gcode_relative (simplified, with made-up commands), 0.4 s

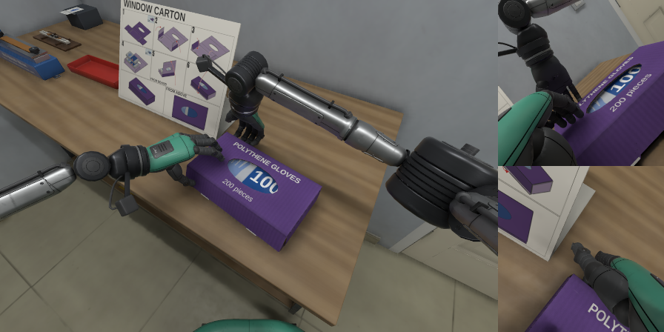R 545 51 51, -30 40 -87, 79 -41 -46, 0, tips 65 96 80, 23 82 105, 4 84 111, -13 78 106, -32 68 91. L 466 103 56, 26 -42 -87, -47 73 -50, 76, tips 16 0 124, 21 -91 125, 4 -91 126, -13 -91 122, -27 -93 108. Base. Head 0 44. Camera 132 0 477, 63 0 -78, 0 -100 0

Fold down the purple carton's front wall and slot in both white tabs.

T1 M100 (index) 0.0 -1.2 -0.2
T2 G91 G1 X1.2 Y-1.1 Z0.1 A0.0 B0.0 C0.0 S61.4
T2 M100 (thumb) -0.7 -1.5 0.2
